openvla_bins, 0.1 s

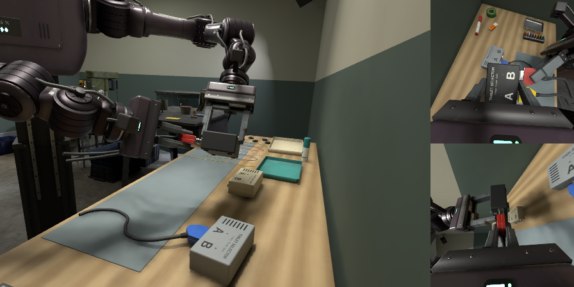R -64 -9 520, 80 20 56, -17 98 -11, 15. L 17 -18 534, -20 91 -36, -97 -15 17, 69. Camera 299, 5 -97 -25

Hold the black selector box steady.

131 128 128 128 128 128 0 126 128 128 128 128 131 138
